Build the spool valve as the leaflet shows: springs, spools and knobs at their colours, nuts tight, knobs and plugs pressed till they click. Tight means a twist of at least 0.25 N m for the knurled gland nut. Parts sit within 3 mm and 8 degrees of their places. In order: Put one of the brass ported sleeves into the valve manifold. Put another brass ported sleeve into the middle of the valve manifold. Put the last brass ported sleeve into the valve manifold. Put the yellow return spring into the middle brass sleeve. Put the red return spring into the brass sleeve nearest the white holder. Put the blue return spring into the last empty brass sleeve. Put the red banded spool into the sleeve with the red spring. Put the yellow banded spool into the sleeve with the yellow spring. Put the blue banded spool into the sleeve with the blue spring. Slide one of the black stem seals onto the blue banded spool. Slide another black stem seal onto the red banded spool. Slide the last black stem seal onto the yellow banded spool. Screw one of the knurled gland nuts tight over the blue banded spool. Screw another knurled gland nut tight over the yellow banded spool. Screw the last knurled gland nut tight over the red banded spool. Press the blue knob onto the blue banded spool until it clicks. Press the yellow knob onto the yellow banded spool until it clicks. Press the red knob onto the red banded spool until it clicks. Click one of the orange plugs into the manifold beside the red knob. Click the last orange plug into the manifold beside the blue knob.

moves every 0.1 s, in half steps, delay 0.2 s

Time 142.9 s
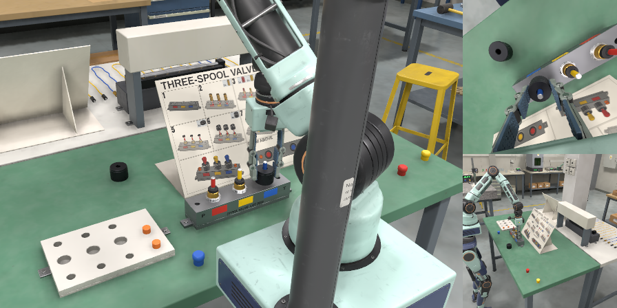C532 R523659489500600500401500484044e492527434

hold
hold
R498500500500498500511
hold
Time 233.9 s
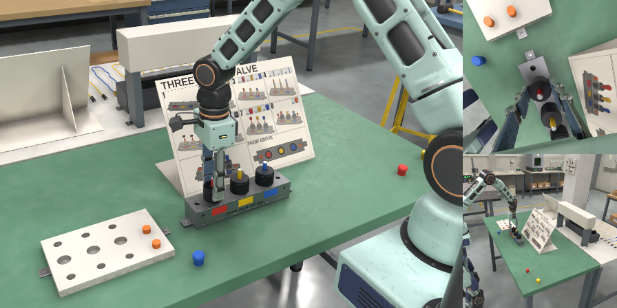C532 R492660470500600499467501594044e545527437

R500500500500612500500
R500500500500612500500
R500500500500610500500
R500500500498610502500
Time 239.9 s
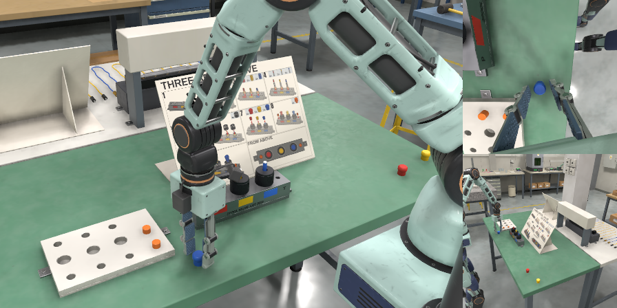C532 R486673430500600500572500431044e519528398

R500500500500500500460
R500500500500500500460
R498500500500500500468
R500500500
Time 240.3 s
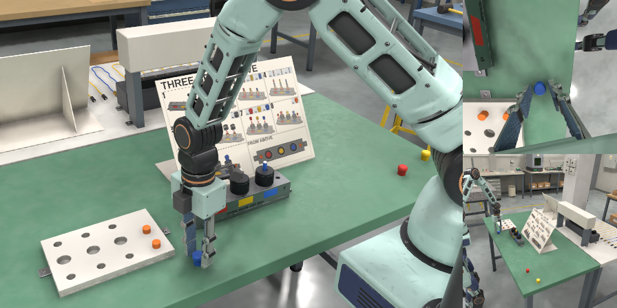C532 R486673430500600500572500431032e519528398

hold
hold
hold
R500484500
R503466505500496500500
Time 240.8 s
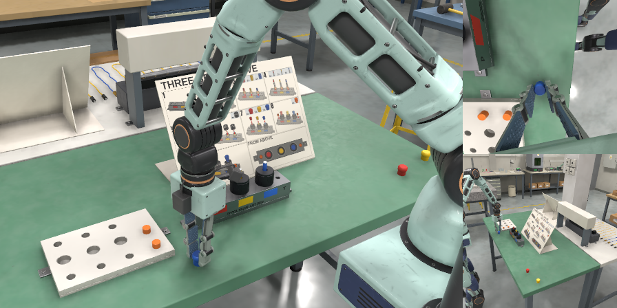C532 R486673430500600500572500431024e519528398

R514450520500486500500
R524444538500476500500
R538448560498464500500
R547456574500454498500
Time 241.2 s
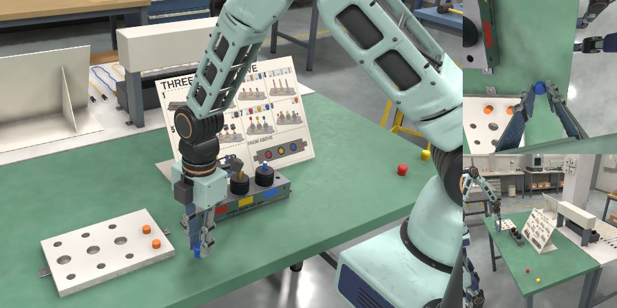C532 R487667432500600501575501434024e523524397

R550460581500448498500
R552460581500448498500
R551460583500448500500
R551460583500448500500
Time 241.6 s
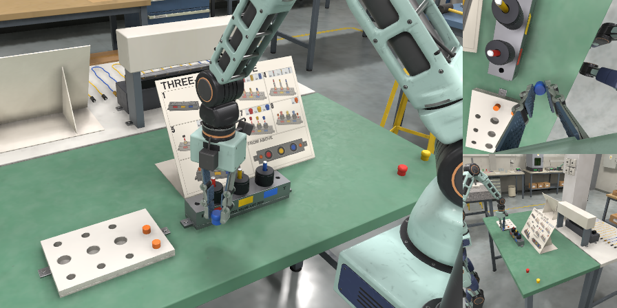C532 R496656446500600500592500462024e534517406

R553462583502448500500
R551460583502448498500
R551460583500446498500
R550462581500448500500
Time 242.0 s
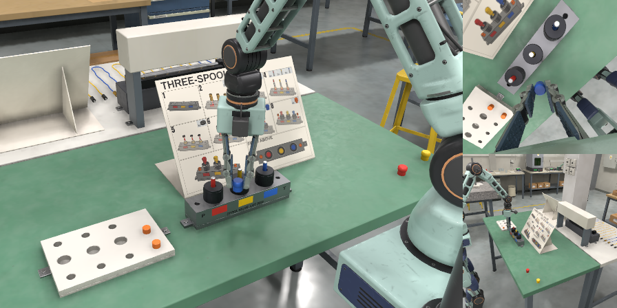C532 R507647464499600500600501500024e544514415

R549470576502452500500
R545478567502458500500
R529494545500470498500
R515506526500482498500
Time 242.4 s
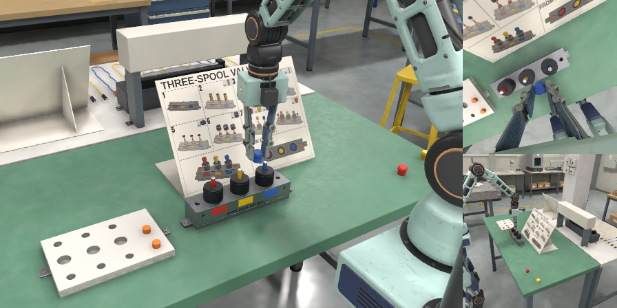C532 R518639482499600500593501538024e552513423

R504508511
R502504502
hold
R500500500
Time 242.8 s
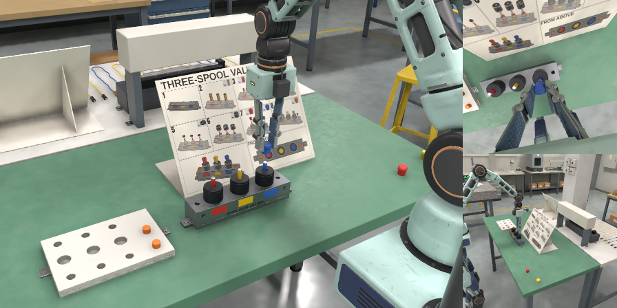C532 R522639489500600499586500552024e554515427

R500502500
R500512500500500502500
R500524500502500502500
R500528500
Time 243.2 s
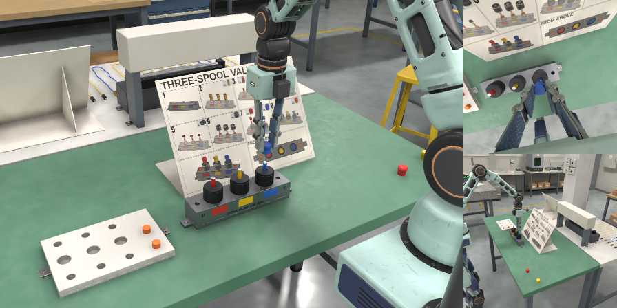C532 R522640489500600500586500552024e554515427

R500524498
R500522500
R500520500
R500520500e489508506
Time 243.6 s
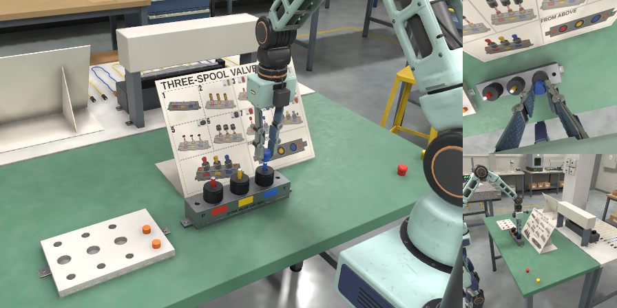C532 R523645489499600500586501552024e553517429

R500520500e489510506
R500518500
R500520500
R500522498
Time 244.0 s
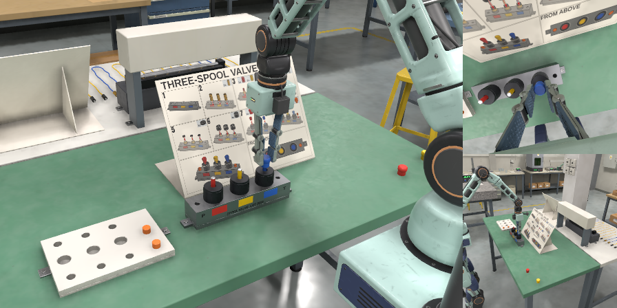C532 R523649489499600500586501551024e551518431

R500520498
hold
hold
R500512498
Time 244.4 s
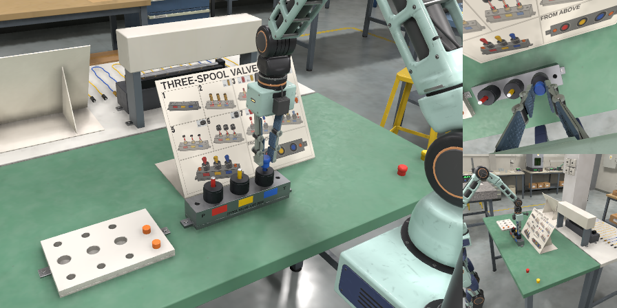C532 R523649489499600501586501551024e551519431

R500506498
R500498498
R500492498
hold
R500494500
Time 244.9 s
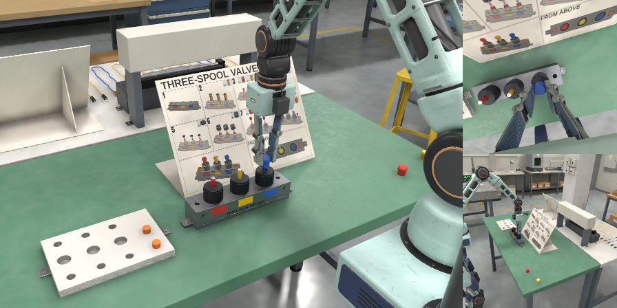C532 R523649489499600501586501551024e551518430

hold
hold
R500498500
R500500500500500500512
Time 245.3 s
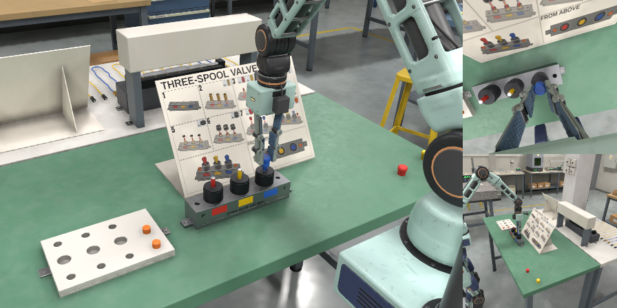C532 R523648489499600500586501552024e552518430

hold
hold
hold
hold
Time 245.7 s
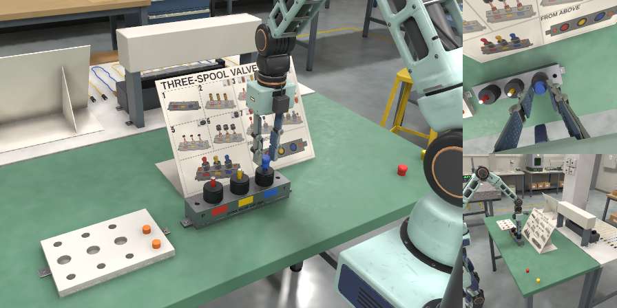C532 R522648489499600500586501552036e551518430

hold
R504484501
R511470505
R536470514
R562482526
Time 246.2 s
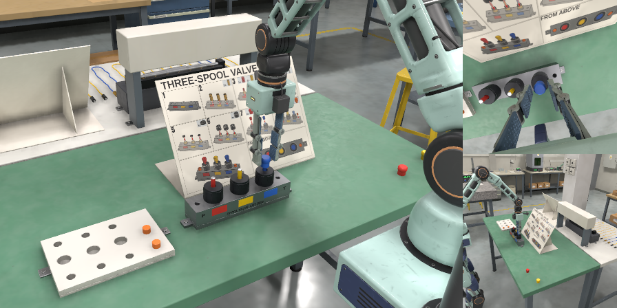C532 R523646489499600500586501552036e553517429

R584498537
R595512542500500500508
R603518545
R605520546
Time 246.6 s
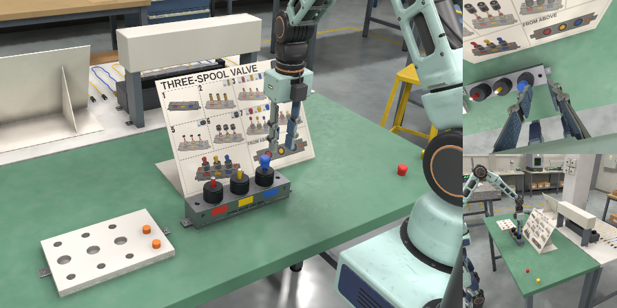C532 R535643494499600500586501552036e558516431

R603518545
R603518543
R603518543500500498500
R601518543
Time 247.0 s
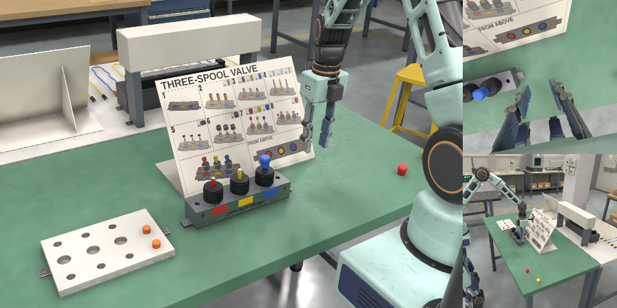C532 R557647504499600500586501552044e567518438

R603518545
R603518545
R601518545
R601518545
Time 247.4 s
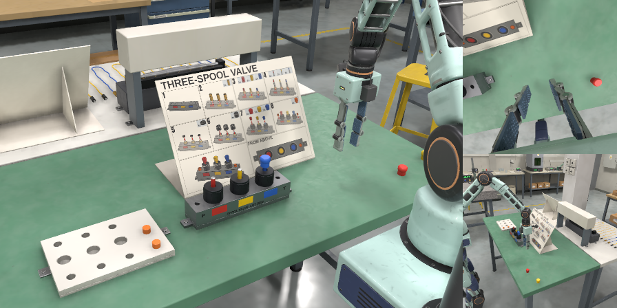C532 R579651513499600500586501552044e577524447

R605518546
R603518543
R603518543
R601518545
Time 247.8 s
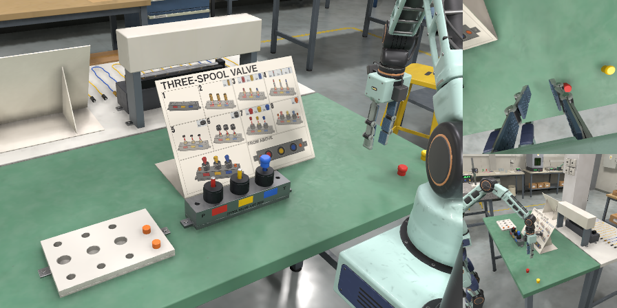C532 R602655523499600499586501552044e588532455

R601516545
R601518543
R599522542
R588526538501500496500
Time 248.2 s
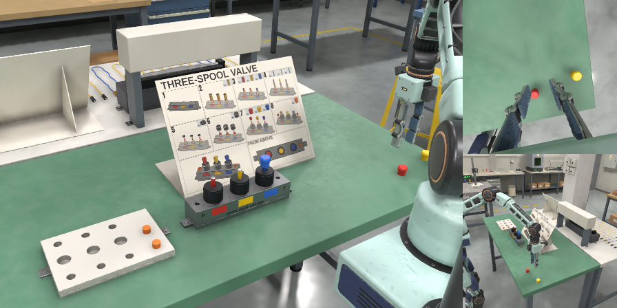C532 R624659533499600499586502552044e601544461

R561528528
R533526516502500498500
R515516507
hold
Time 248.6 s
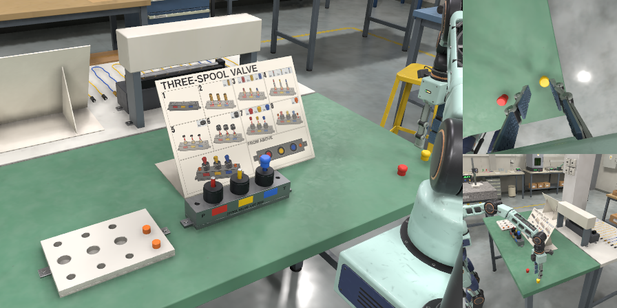C532 R642664541500600499586501552044e611561466

hold
hold
hold
R498514498
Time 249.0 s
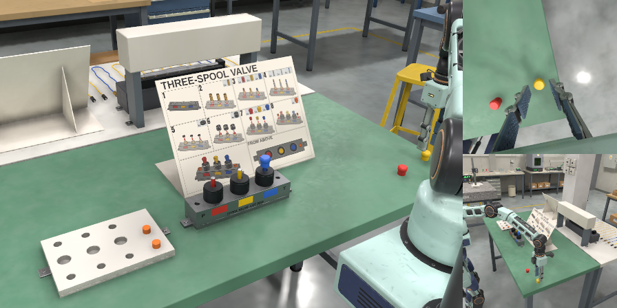C532 R644666542500600500586500552044e612563467

R499528496
R498530498
R500524500
R500516500
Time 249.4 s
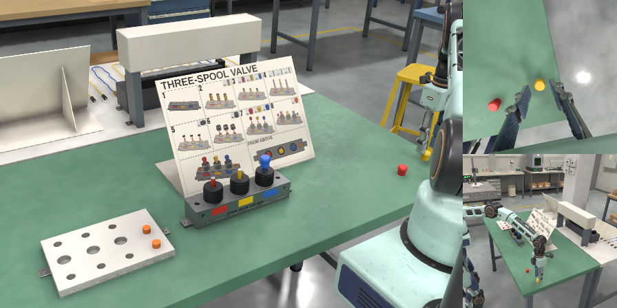C532 R644669541500600500586500552044e612564467

R500508500
R500504500
R500502500
hold
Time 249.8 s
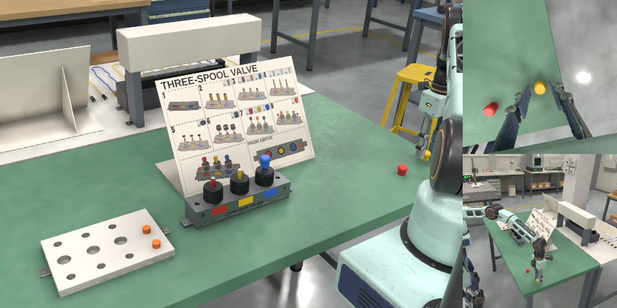C532 R644673541500600500586500552044e613566467

R500500500500500500460
R500500500500500500460
R500500500500500500460
R500500500500500500465
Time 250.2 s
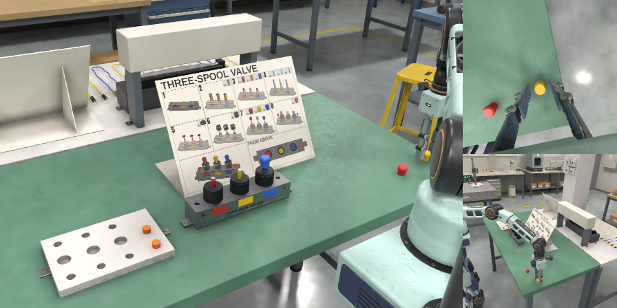C532 R644673541500600500586500552044e613566467

hold
hold
hold
hold
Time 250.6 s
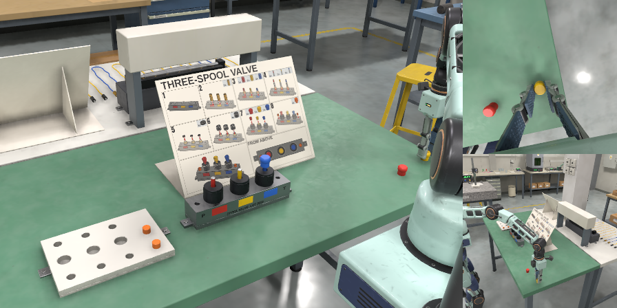C532 R644673541500600500586500552024e613566467

R498482500
R493464496
R474452488
R450454477
R425462467e447422482
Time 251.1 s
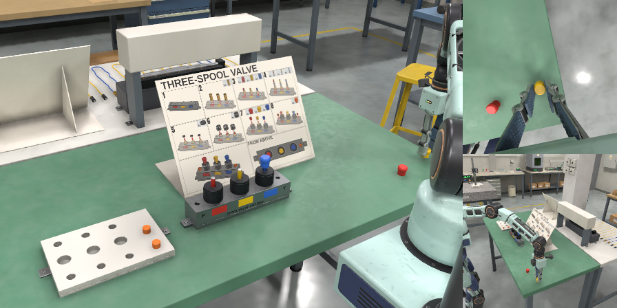C532 R643669541500600500586500552024e612563467

R409472459
R401478456
R402480454
R401480456
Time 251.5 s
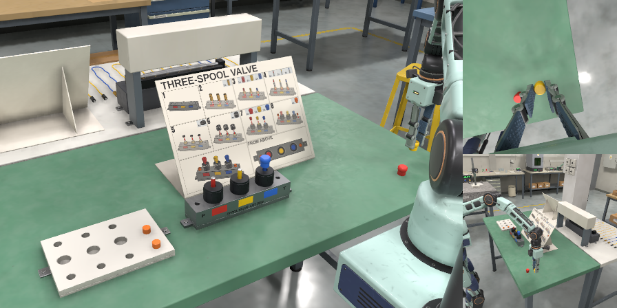C532 R628661534500600501586499552024e602546462

R401480456
R401480456
R401480456
R401478456
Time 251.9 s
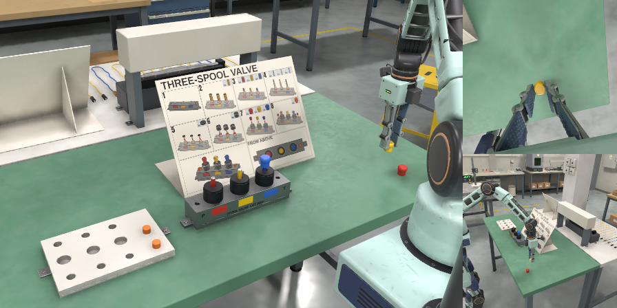C532 R607657524500600501586499552024e590533456

R399478455
R401480456
R401480456498500502500
R401480456
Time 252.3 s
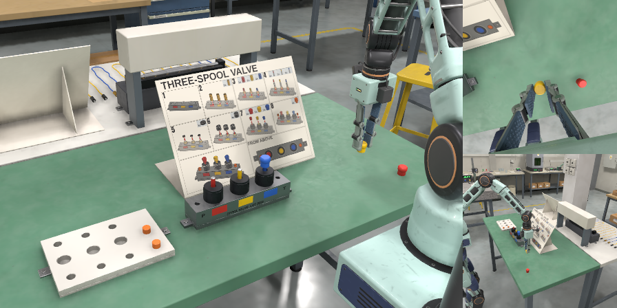C532 R585652515500600501586499552024e579524448

R403480456
R401480456
R399478455
R401480456
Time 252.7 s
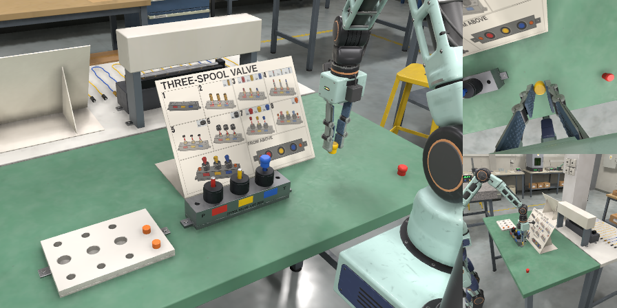C532 R564648505500600500586500552024e569518439

R401480458
R403480456
R401478456
R401480456500500502500
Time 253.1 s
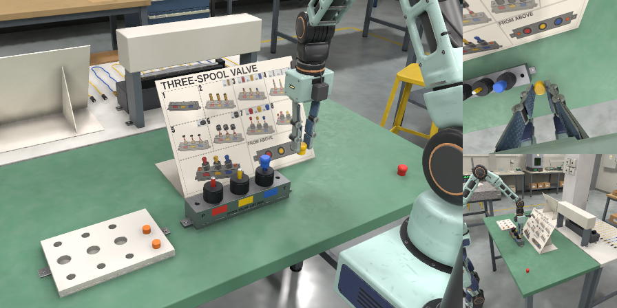C532 R542643495500600500586500552024e561515431

R403482456
R407486459
R416492463
R441504473e470508487
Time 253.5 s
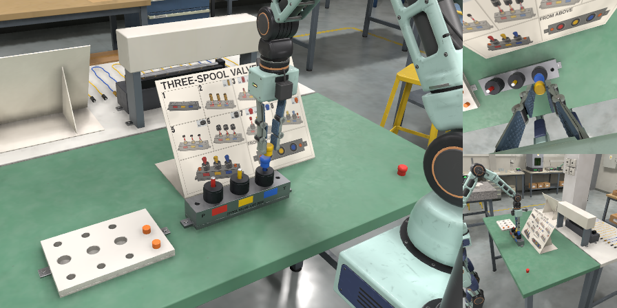C532 R521639485500600500586500552024e554514425

R469512485
R487510495
hold
R500500500
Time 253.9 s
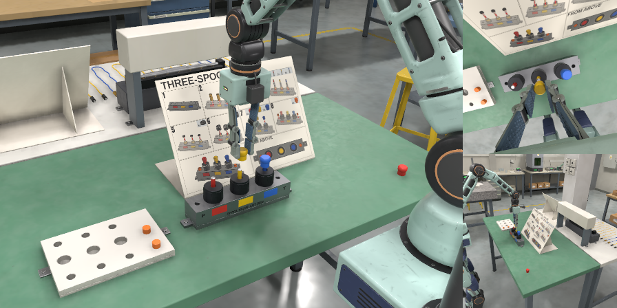C532 R508639479500600500586500552024e548515422

hold
R502502500
R502512500
R502524498502500498500
R500528498
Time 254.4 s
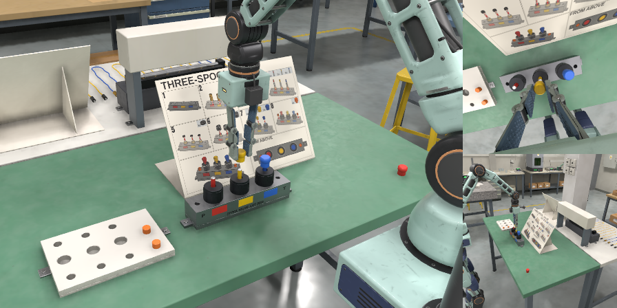C532 R507639479500600500586500552024e548515422

R500526500
R500522500
R500520500
R500522500
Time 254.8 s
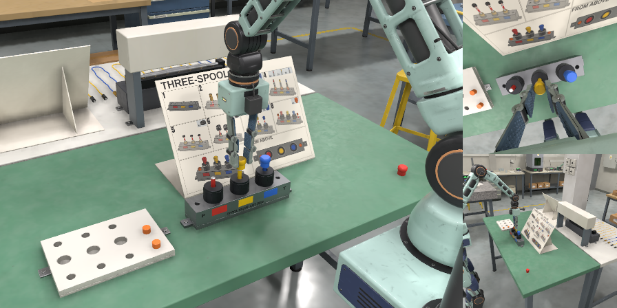C532 R507645479500600501586499552024e546517424

R500530500
R500536502
R497536503
hold
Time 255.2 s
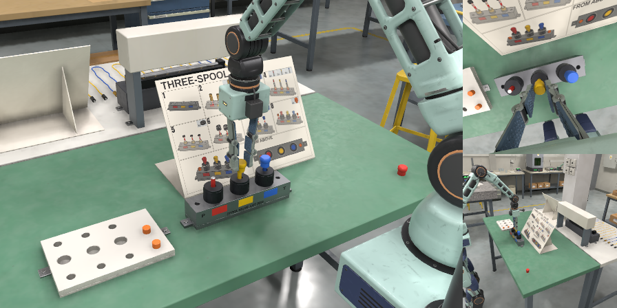C532 R508647479500600501586499552025e545518425

R500526502
hold
hold
hold
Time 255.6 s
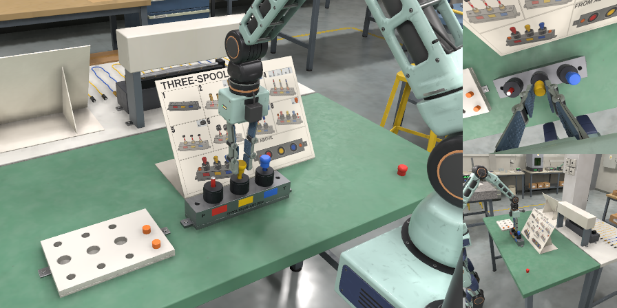C532 R508649479500600501586499552024e544519425

R500516502
R500508502
R500500500
R500492500
hold
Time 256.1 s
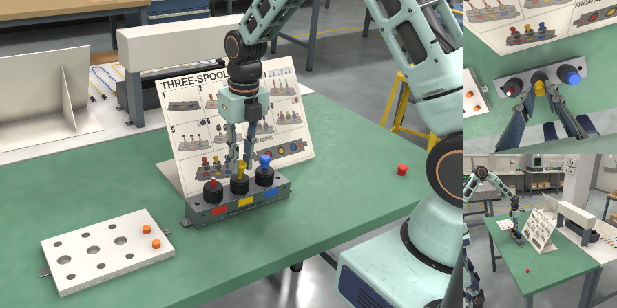C532 R508649479500600501586499552024e544519425

hold
R500498502
hold
hold
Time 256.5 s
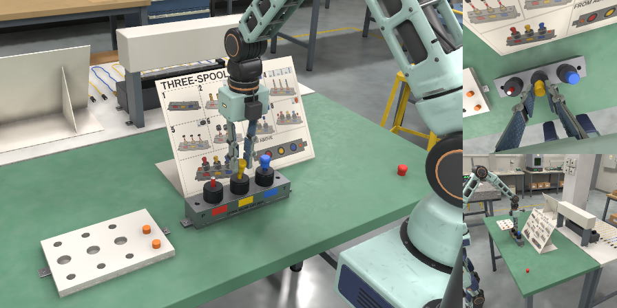C532 R508648479500600501586499552024e545518425

hold
R500492500
R500482500
R500474500
R500470500
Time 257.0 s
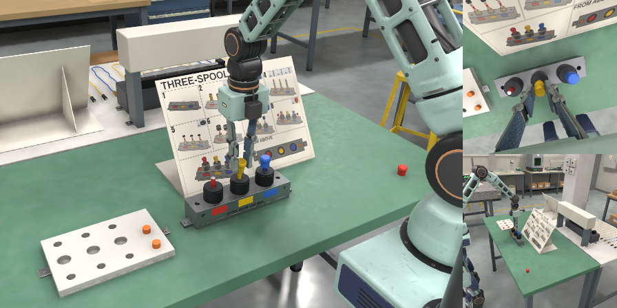C532 R507647479500600501586499552024e545518424

R500472500
R500478498
hold
hold
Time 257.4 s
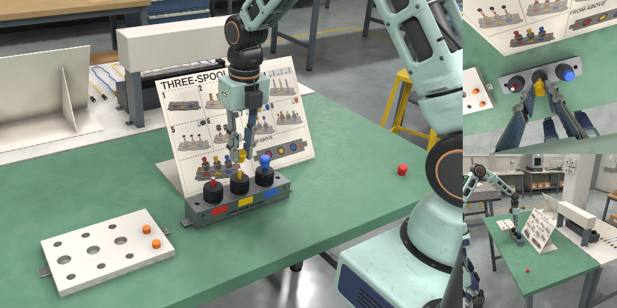C532 R507641479500600501586499552024e547516422

hold
R500500500
hold
R500500502498500500500
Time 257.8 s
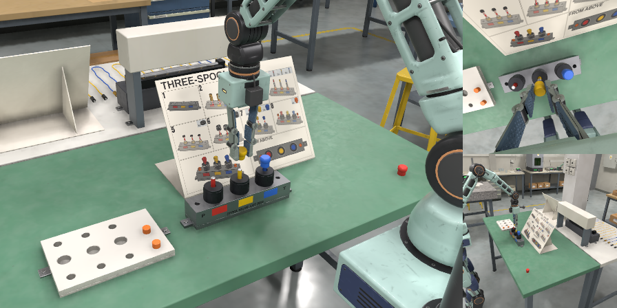C532 R508639479500600501586499552024e548515422

R500502502493500496500
R499504504485500493500
R497506505480500489500
R497506505478500489500
R497506503478500489500
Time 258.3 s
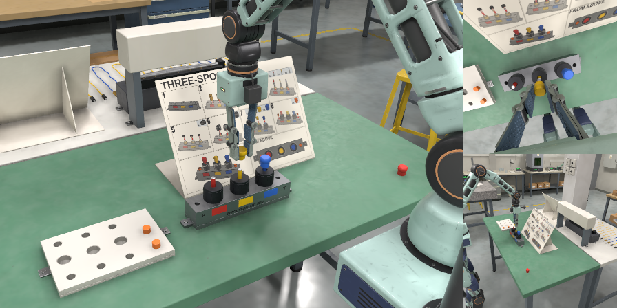C532 R507640480504600494586500552024e545519427

R500504502484500490500
R500504502491500494500
hold
hold
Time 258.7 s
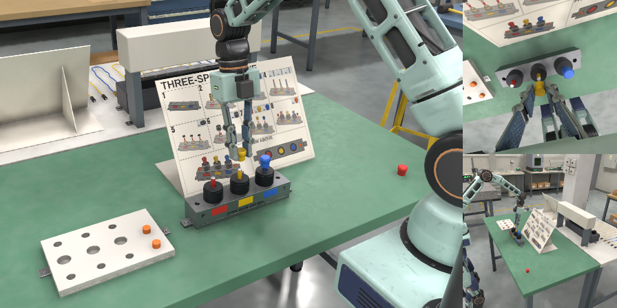C532 R507641480511597480586500552024e541525432

hold
R498514500
R500526500
R500530498
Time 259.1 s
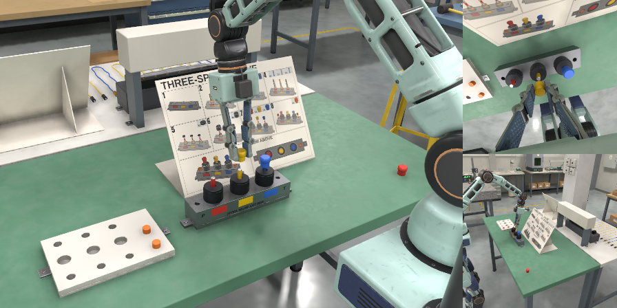C532 R507641480512597479586500552024e541527433

R500526498
R500524500
R500522500
R500522500
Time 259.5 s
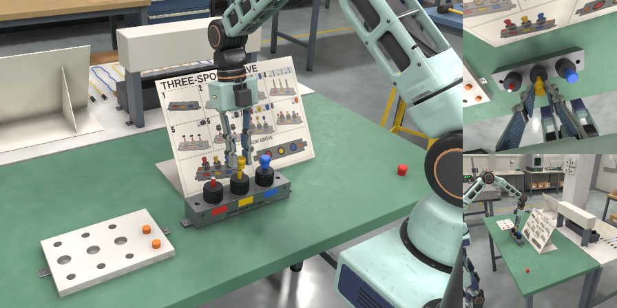C532 R507647480512597479586500552024e539529435

R500520500
R500520500
R500526500
R500526500
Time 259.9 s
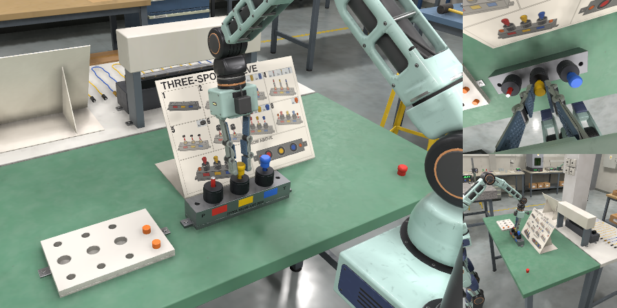C532 R507650480512597479586500552024e539531436

hold
hold
hold
R500516498
R502506498
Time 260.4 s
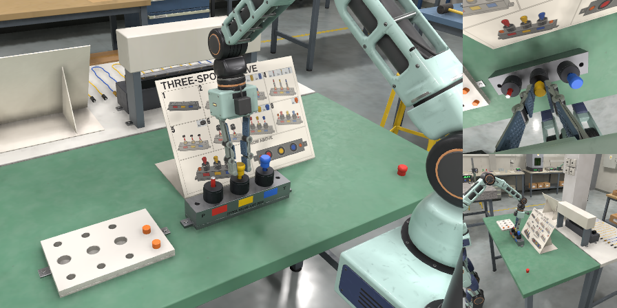C532 R507651480512597479586500551024e538531436

R502498498
R500492498
R500490498
hold
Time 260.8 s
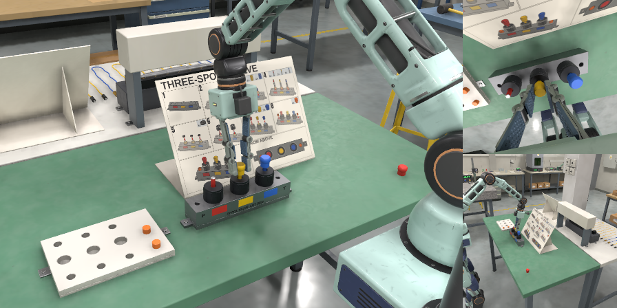C532 R507651480512597479586500552024e539531436

hold
R500496500
R500498500498500500512
hold
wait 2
